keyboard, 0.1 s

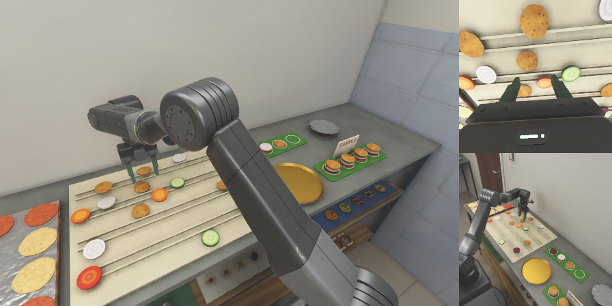R -264 523 565, 9 99 -14, 87 -1 49, 65. Base. Camera 601, 2 60 80, 100 -3 0

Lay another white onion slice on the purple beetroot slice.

> a20 f2 s12
